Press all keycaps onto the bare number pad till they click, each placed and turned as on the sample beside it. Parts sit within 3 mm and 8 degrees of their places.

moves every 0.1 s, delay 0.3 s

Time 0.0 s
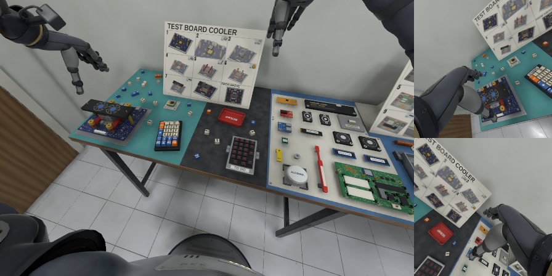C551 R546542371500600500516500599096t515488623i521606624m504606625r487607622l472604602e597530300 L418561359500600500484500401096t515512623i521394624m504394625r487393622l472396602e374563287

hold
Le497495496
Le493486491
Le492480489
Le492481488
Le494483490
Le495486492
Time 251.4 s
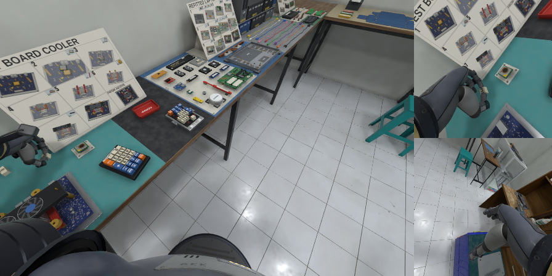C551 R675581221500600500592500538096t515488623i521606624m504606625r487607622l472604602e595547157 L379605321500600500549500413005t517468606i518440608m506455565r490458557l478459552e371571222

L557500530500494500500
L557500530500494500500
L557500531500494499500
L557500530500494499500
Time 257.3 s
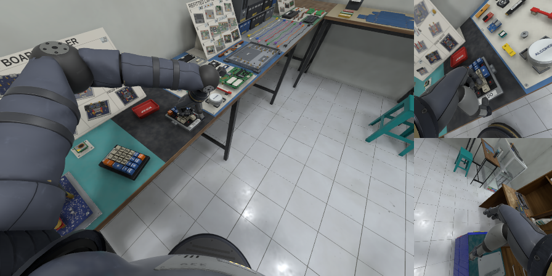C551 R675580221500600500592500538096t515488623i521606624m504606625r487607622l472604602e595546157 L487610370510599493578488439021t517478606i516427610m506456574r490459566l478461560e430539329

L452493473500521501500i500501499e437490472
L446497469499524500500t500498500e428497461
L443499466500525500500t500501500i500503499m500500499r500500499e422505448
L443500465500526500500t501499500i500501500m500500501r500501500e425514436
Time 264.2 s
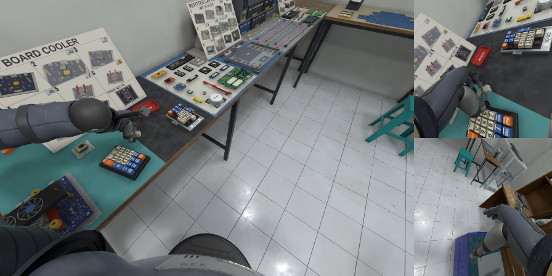C551 R676580221500600500592500538096t515488623i521606624m504606625r487607622l472604602e595547157 L441605343500600500525500403005t518468606i518440608m506456565r490458558l478459552e373547288

L552505528500477500500
L544509523501481500500
L532511517501485500500
L522511512500490500500
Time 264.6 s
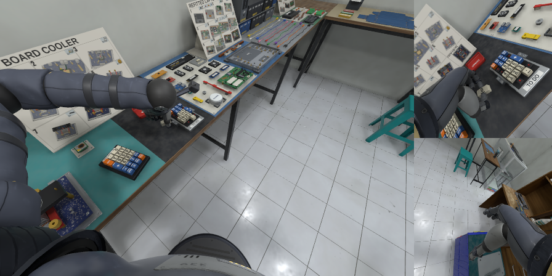C551 R675580221500600500592500538096t515488623i521606624m504606625r487607622l472604602e595546157 L465605357500600499560500420005t518468606i518440608m506456565r490458558l478459552e403543319

L513508508500494500500
L505504503501497499500
L501501500
L499500500
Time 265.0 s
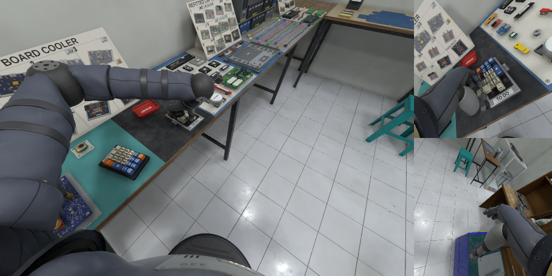C551 R675580221500600500592500538096t515488623i521606624m504606625r487607622l472604602e595546157 L480609365499600499577500436005t518468606i518440608m506456565r490458558l478459552e424547328

hold
hold
hold
L500502500
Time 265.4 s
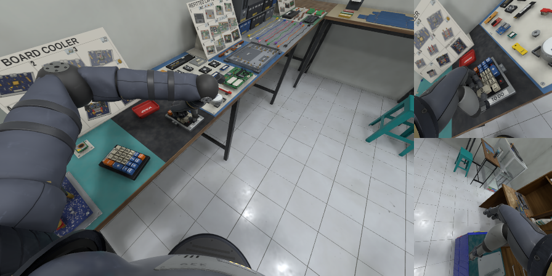C551 R676580221500600500592500538096t515488623i521606624m504606625r487607622l472604602e595546157 L482610366500600500578500438005t518468606i518440608m506456565r490458558l478459552e426548329

L500504500
L500505500
L500505500
hold
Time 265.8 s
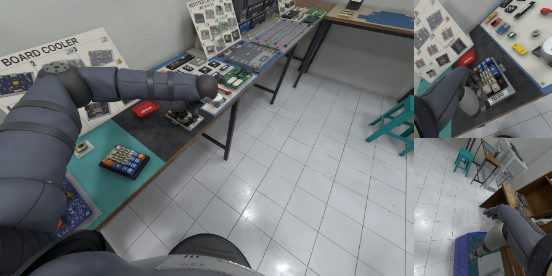C551 R676580221500600500592500538096t515488623i521606624m504606625r487607622l472604602e595546157 L482611366500600500578500438005t518468606i518440608m506456565r490458558l478459552e426548329

L500502499i501503499
Lt500499500i500501500
L500500500t500501500i500499500
L500498500t500503500i499498500e501495500
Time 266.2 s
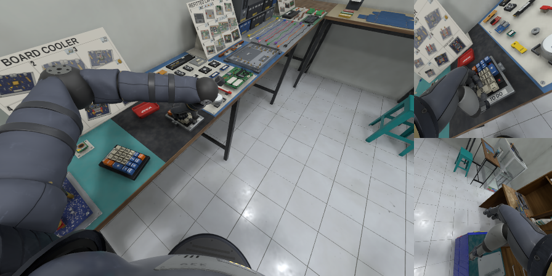C551 R675580221500600500592500538096t515488623i521606624m504606625r487607622l472604602e595546157 L482613366500600500578500438005t518468606i518440608m506456565r490458558l478459552e426549329

L501495499499500499500t500504500i499496500
L510492491494500494500t500505500i500495500
L517492484490500488500t499509500i499489500m500501505r500501504l500500502
L513495488493500491500m500501507l500500503
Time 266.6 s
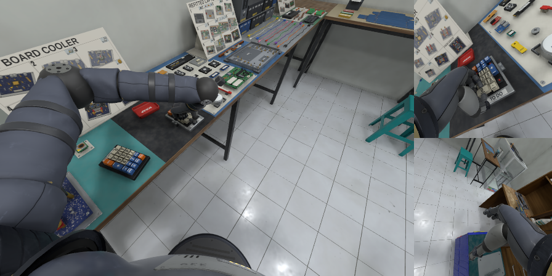C551 R676580221500600500592500538096t515488623i521606624m504606625r487607622l472604602e595546157 L482612366500600500578500438008t518470606i518438608m506456565r490458558l478459552e426549329

Lm500501507l501502505
Lm500500505r500500502l501502504
Lr500500502
Lr500500502l500500502
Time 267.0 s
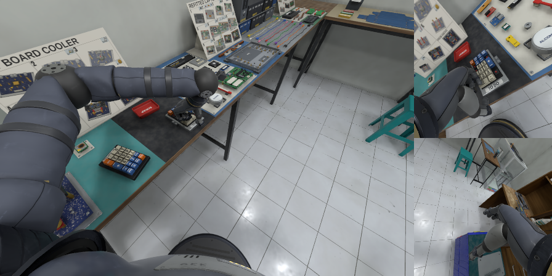C551 R676580221500600500592500538096t515488623i521606624m504606625r487607622l472604602e595546157 L487610361512599490577485438022t517479606i517428608m506457570r490459561l478459555e425549329

Lr500500502
Lr500500502
Lr500500502
hold
L500504500500500499500
L500508500
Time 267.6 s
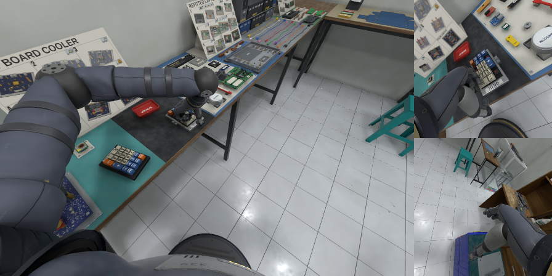C551 R676580221500600500592500538096t515488623i521606624m504606625r487607622l472604602e595546157 L487610361512599490577485439023t517479606i517427608m506457574r490459565l479461559e425549329

L500511499
L500512499
L501516498
L502518498i499499502
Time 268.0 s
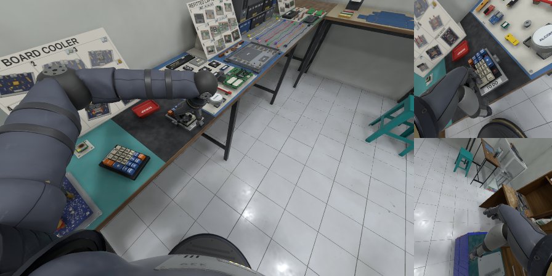C551 R676580221500600500592500538096t515488623i521606624m504606625r487607622l472604602e595546157 L487612361512599490577484439023t517479606i517427607m506457574r490459566l479461559e424550329

L502517498i499498504
hold
Li499497507
hold
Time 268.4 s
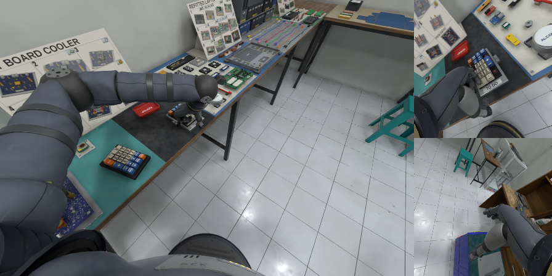C551 R676580221500600500592500538096t515488623i521606624m504606625r487607622l472604602e595547158 L487613362512599493578487439022t517479606i517428603m506457574r490459566l479461559e425551330

L502513498i498496508
L502503498i498495509
L499491499497502499500t500496500i499500506e496492500
L487487502502505505500t500495500i500505501e493487498
L474485502508509511500i501507498e484483495
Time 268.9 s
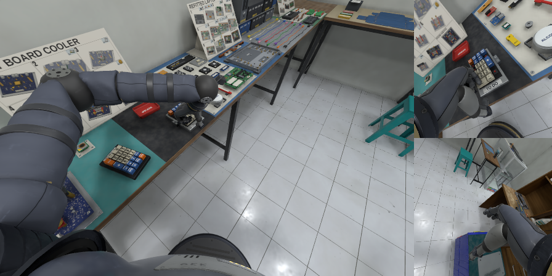C551 R676580221500600500592500538096t515488623i521606624m504606625r487607622l472604602e595547158 L487613362511599494578487439022t517479606i517429604m506457574r490459566l479461559e425551330

L466486493507515508500t500497500i501505498
L462488483503521503500
L455493475500527500500
L449497470500531500500t500502500i500501499
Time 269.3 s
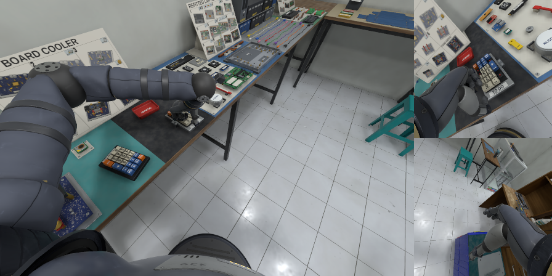C551 R675581221500600500592500538096t515488623i521606624m504606625r487607622l472604602e595546157 L482608362503600497574496432016t517475606i517432609m506457574r490459566l479461559e422546327

L446499468500533500500t500500499i500504498m500500499r500500499l500500499
L446499467500533500500t500499500i500501500m500500501r500501500l500500501
L447500467499533500500t500499500i500501500m499500500l501500500
L448500469499532500500t501499501i500498501m500500501r500500501l500500501
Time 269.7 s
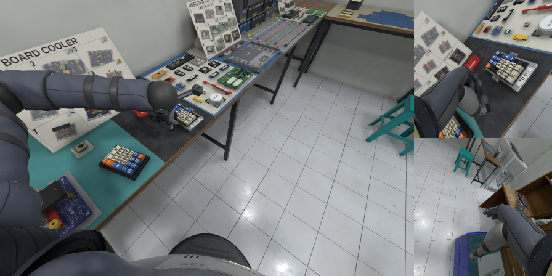C551 R675580221500600500592500538096t515488623i521606624m504606625r487607622l472604602e595546157 L463605352500600500543500410014t517474606i517434608m506457574r490459566l479461559e395543314

L451500472500530500500t501499500
L454500474500528500500
L457501474500527500500
L457501475500526500500
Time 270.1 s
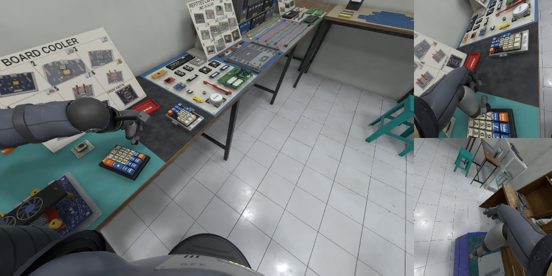C551 R676580221500600500592500538096t515488623i521606624m504606625r487607622l472604602e595546157 L440605339500600499496499400012t517473606i518435608m506457574r490460566l479461559e368548276

L457500476500526500500
L456500476500527501500
L456500475500528501500e507506467
L454500473500528500500e507510474
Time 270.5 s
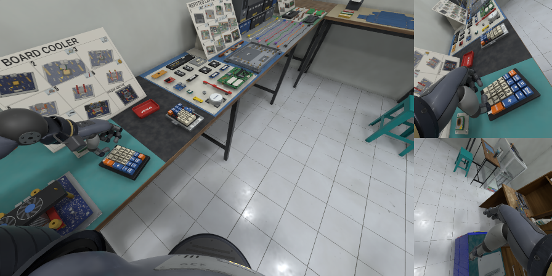C551 R676580221500600500592500538096t515488623i521606624m504606625r487607622l472604602e595546157 L421605328500600500457500410012t518472606i518434608m506457574r490460566l478461560e363553241

L451500470499528500500e506510482
L448500468499523500500e506507485
L446501468499512500500e507505483
L446501468e508504481
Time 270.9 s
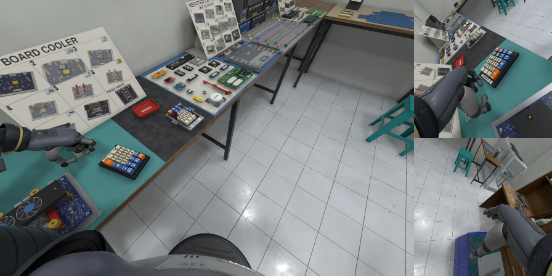C551 R675580221500600500592500538096t515488623i521606624m504606625r487607622l472604602e595546157 L402604317499600500425500433012t518472606i518434608m506457574r490460566l478461560e367555226

L447501468e507503484
L447501468e505500489
L446502468e503501494
L449504470
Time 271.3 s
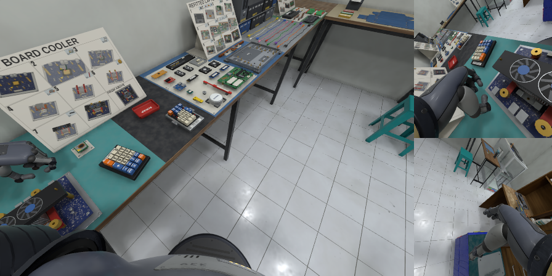C551 R676580221500600500592500538096t515488623i521606624m504606625r487607622l472604602e595546157 L379605303500600501414500450012t518472606i518434608m506457574r490460566l478461560e370559217

L456507474
L465509480499501501500
L477510487
L487509492
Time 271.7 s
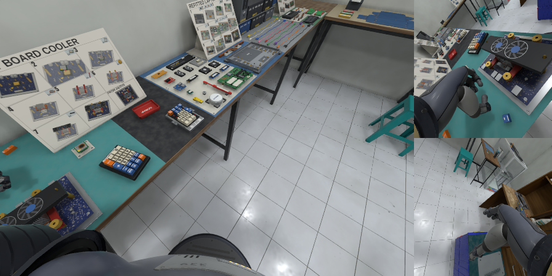C551 R676581221500600500592500538096t515488623i521606624m504606625r487607622l472604602e595547157 L356606290500600501414501450012t518472606i518434608m506457574r490460566l478461560e372560213

hold
L499501500
hold
hold
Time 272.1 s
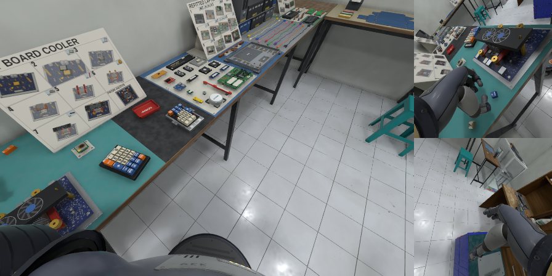C551 R676581221500600500592500538096t515488623i521606624m504606625r487607622l472604602e595547157 L345609283500600500413500450012t518472606i518434608m506457574r490460566l478461560e371560215

hold
L501508498
L502516497
L502521497500499499500
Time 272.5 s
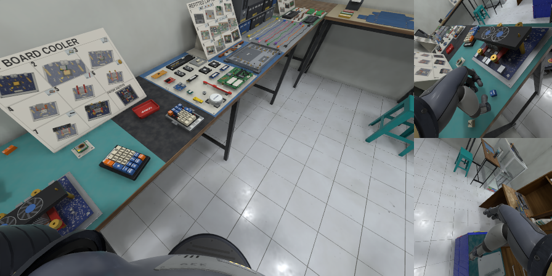C551 R676581221500600500592500538096t515488623i521606624m504606625r487607622l472604602e595547157 L345610283500600500413500450012t518472606i518434608m506457574r490460566l478461560e371560215

L501521498
L500515499
L500508499t500496500i500504500
L500504500t500495500i500505500
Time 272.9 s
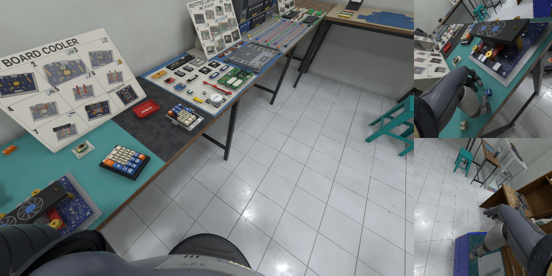C551 R676581221500600500592500538096t515488623i521606624m504606625r487607622l472604602e595547157 L345617282500600500414500450012t518472606i518434608m506457574r490460566l478461560e372561214

L500502500i501505500
Li501505500
Li500503500
Lt500501499i500502498m500500499r500500499l501500499
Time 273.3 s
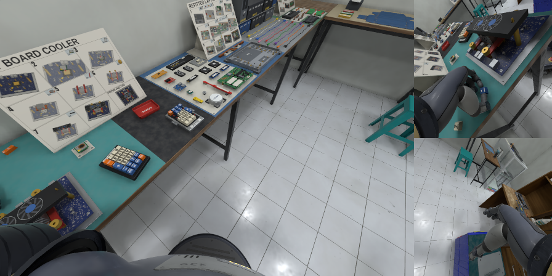C551 R676581221500600500592500538096t515488623i521606624m504606625r487607622l472604602e595547157 L345620282500600500414500450006t518468606i518438608m507457574r490460566l478461560e372563214

Lt500499498i500503497m500500497r500500497l501500497
hold
Lt500496499i500504499m500500497r500500497l500500497
Lt500497499i501504499m500500497r500500497l500500498
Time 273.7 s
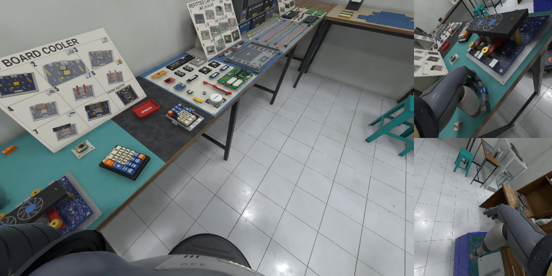C551 R676581221500600500592500538096t515488623i521606624m504606625r487607622l472604602e595547157 L345620282500600500414500450005t518469606i518440608m507457574r490460566l479461559e372563214

L500496500m500500497l500500498
L501491500m500500497r500500497l500499498
L501482501
L503475503500499500500m500500497r500499498l500499498
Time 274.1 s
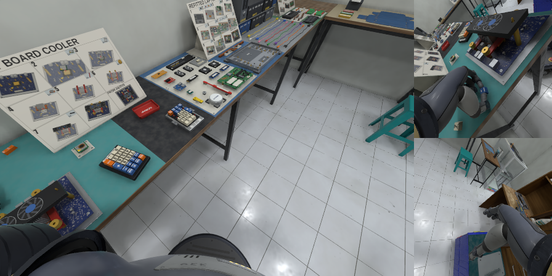C551 R676581221500600500592500538096t515488623i521606624m504606625r487607622l472604602e595547157 L345620282500600500414500450005t518468606i518440608m507457569r490460561l479461556e372562214

L514471511500498500500
L525472521500497500500
L536481530500497500500m500499499r499499499l500499499
L544492537500497500500
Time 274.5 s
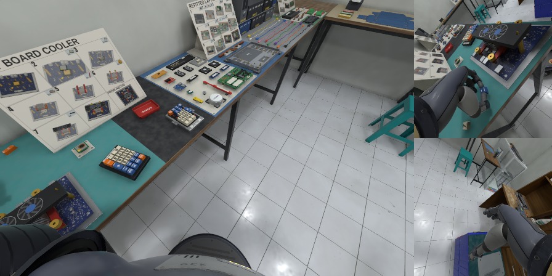C551 R676581221500600500592500538096t515488623i521606624m504606625r487607622l472604602e595547157 L347612283500600500414500449004t518467606i519440608m507457566r491459559l479459553e372560214

L547498540500496500500
L548500540500496500500e494503514
L548500540501496500500e492501520
L548500540501496499500e491497522
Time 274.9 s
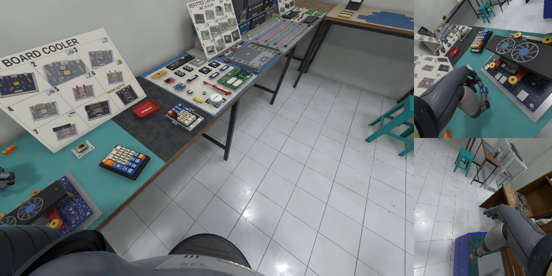C551 R675581221500600500592500538096t515488623i521606624m504606625r487607622l472604602e595547157 L363605297500600499417499445005t518467606i519440608m507456565r490458558l478458552e371558214

L548500539500496499500e490495528
L548500540501496500500
L548500541501496500500
L547501540500496500500
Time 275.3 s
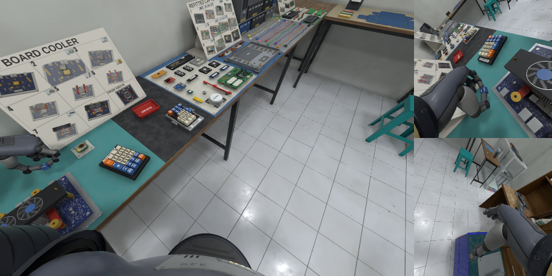C551 R675580221500600500592500538096t515488623i521606624m504606625r487607622l472604602e595547157 L384605313500600499420500440005t518467606i519440608m507456565r490458558l478458552e368558222

L547501540500496500500
L548500540501496500500
L548500540501496500500
L547500540501496500500
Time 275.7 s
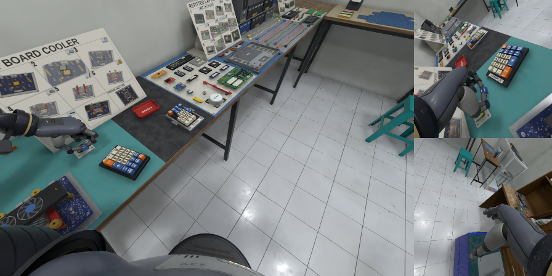C551 R676581221500600500592500538096t515488623i521606624m504606625r487607622l472604602e595547157 L404605331500600499424499435005t518467606i519440608m507456565r490458558l478458552e364554239

L547500540501496500500
L548500540501496500500
L547500540501496500500e521493557
L547500540500496500500e525492556
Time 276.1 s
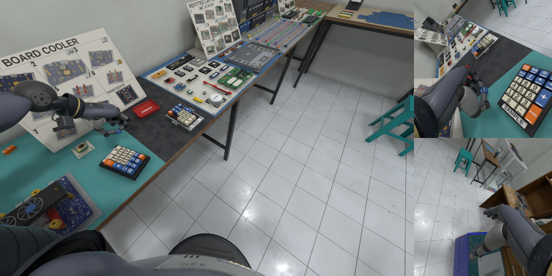C551 R676581221500600500592500538096t515488623i521606624m504606625r487607622l472604602e595547157 L425605348500600499427499431005t518467606i519440608m507456565r490458558l478458552e364550263

L547499541500496500500e530493555
L547500540501496500500e534493551
L547502539501496500500
L544503538501496500500
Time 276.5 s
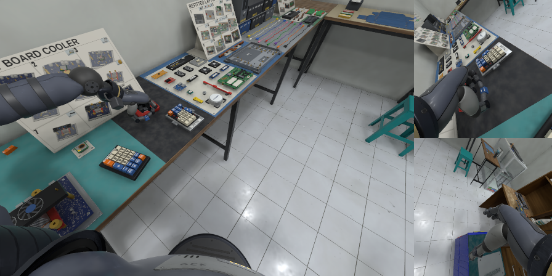C551 R676581221500600500592500538096t515488623i521606624m504606625r487607622l472604602e595546157 L446605365500600499431499427005t518467606i519440608m507456565r490458558l478458552e373547288

L538507532501496500500
L529511526501497500500
L520511519
L513510512501499500500
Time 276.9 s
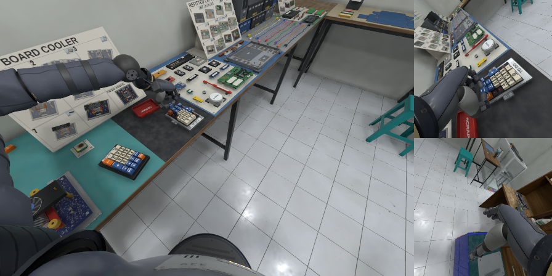C551 R675580221500600500592500538096t515488623i521606624m504606625r487607622l472604602e595546157 L466605381500600499436499424005t518467606i519440608m507456565r490458558l478458552e389545309

L506506506
L502502502500499500500
L499500500
hold
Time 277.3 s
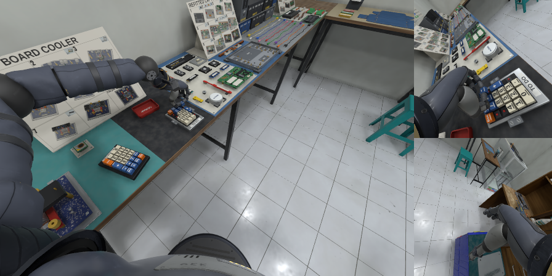C551 R675580221500600500592500538096t515488623i521606624m504606625r487607622l472604602e595546157 L474610388500600500437500422005t518467606i519440608m507456565r490458558l478458552e399547317

L499500500
hold
hold
hold
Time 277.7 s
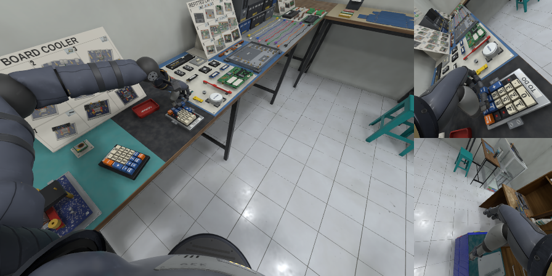C551 R676580221500600500592500538096t515488623i521606624m504606625r487607622l472604602e595546157 L474610388500600500438500422005t518467606i519440608m507456565r490458558l478458552e400547318

L500502500500495499500
L500504500501492499500
L500505500501494500500
L500505500
hold
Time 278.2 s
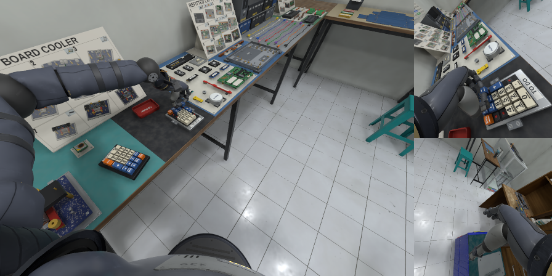C551 R676580221500600500592500538096t515488623i521606624m504606625r487607622l472604602e595546157 L474610388501600500442500419005t518467606i519440608m507456565r490458558l478458552e400547318

L499502500t500498499
Lt500499500i500501500
Lt500501500i500499500
L500497500t500503500i500498500
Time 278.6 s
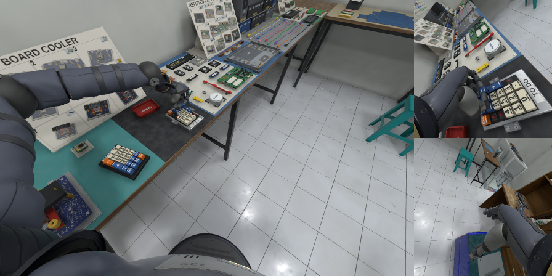C551 R675580221500600500592500538096t515488623i521606624m504606625r487607622l472604602e595546157 L474612388500600501444501417005t518467606i519440608m507456565r490458558l478458552e400547318

L499494498498500501500t500504500i500496500
L493492489492500505500t500505500i500495500e501488500
L487492481487500508500t499510500i499489499m500501504r500502503l501502503
L490495485490500506500t499508500i498491499m500500506r501503504l500501503
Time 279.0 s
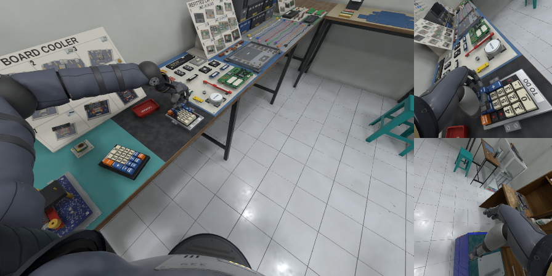C551 R676580221500600500592500538096t515488623i521606624m504606625r487607622l472604602e595546157 L474612388500600500444500417008t518469606i518438608m507456565r490458558l478458552e400547317

L496498494t499505500m500500506r500501506l501503503
Lm500500505r500499504l501502503
Lr500499503l501501503
L500500500m500500502r500500502l500500502
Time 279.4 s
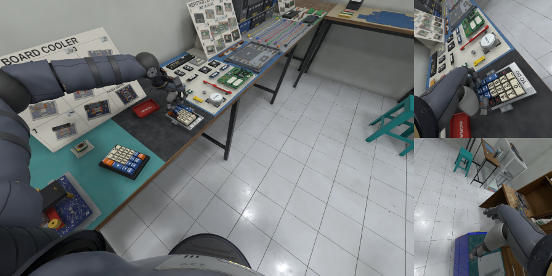C551 R675580221500600500592500538096t515488623i521606624m504606625r487607622l472604602e595546157 L470609382492599487445485418022t517479606i517428607m507456569r490461561l478460555e400543317

hold
Ll500500501
hold
L500501500
L499504501500500501500
L499509501500499501500m500500501
L499512500
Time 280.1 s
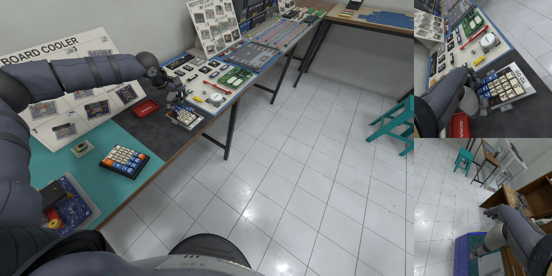C551 R676580221500600500592500538096t515488623i521606624m504606625r487607622l472604602e595546157 L470609382492599487445485418023t517479606i516427607m507456574r490460566l479461559e400543317

L500513499
L499515498
L498518497i500499502
L498517496i499498504
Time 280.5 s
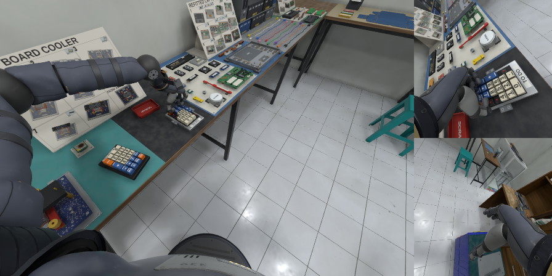C551 R675580221500600500592500538096t515488623i521606624m504606625r487607622l472604602e595546157 L470611383491599487446485417023t517479606i517428606m507456574r490460566l479461559e401544318

L498516496i499497505
Li499496506
Li499495507
L498514496i498494508
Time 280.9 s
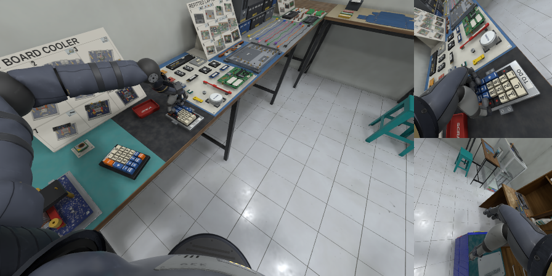C551 R675580221500600500592500538096t515488623i521606624m504606625r487607622l472604602e595546158 L470613384493599490446488417022t517479606i517429603m507456574r490460566l479461559e400546318

L499503497
L499492498498501502500t500496500i499500505
L499487504505500498500t500495500i500505501
L496484507511498493500i501507498e485495489
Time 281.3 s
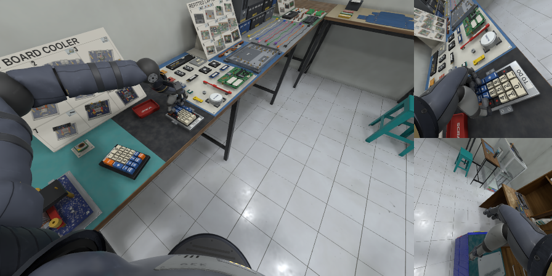C551 R675580221500600500592500538096t515488623i521606624m504606625r487607622l472604602e595546158 L470612384493599490446488417022t517479606i517429606m507456574r490460566l479461559e400546318

L483486495509496494500t501497500
L468489482504494498500
L456494474501493500500
L449497470500492500500t499502500i500501499
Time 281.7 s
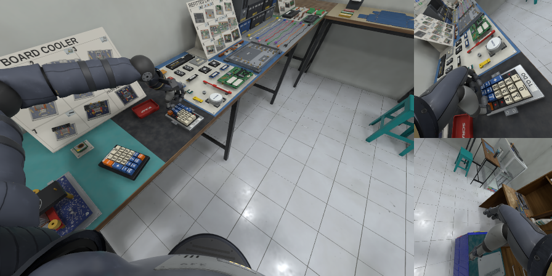C551 R675580221500600500592500538096t515488623i521606624m504606625r487607622l472604602e595547157 L469607384499600499447498415016t517475606i517433609m507456574r490460566l479461559e396545315

L445499467499492500500t500500499i501504498m500500498r500499499l500499499
L445499466499492500500t500499500i500501500m499500500r500499500l500500501
L446500467499492500500t500499500i500501500l500500501
L446500468499491500500t500497499i500502499m500500498r500500498l500500499
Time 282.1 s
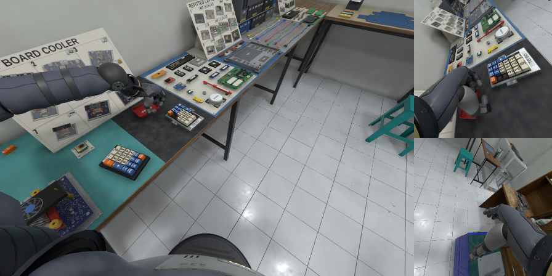C551 R676580221500600500592500538096t515488623i521606624m504606625r487607622l472604602e595546157 L449605373500600501457501410014t517475606i517434608m507456574r490460566l479461559e381545300

L446501468499491500500t500499500i500499500m500500501r500501500l501500500
L445501467500492500500m500500501
L445500467500492500500l500500501
L445500467499491500500r500500501e496513443
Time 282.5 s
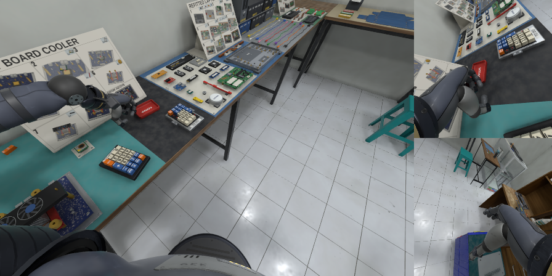C551 R676580221500600500592500538096t515488623i521606624m504606625r487607622l472604602e595546157 L425605359500600500469500405011t517472605i518436607m506456573r490459565l478461559e368548277

L446500467499491500500e500513446
L446500468500492500500e504512448
L445501468500492501500e507510452
L445500468499492501500e509510457
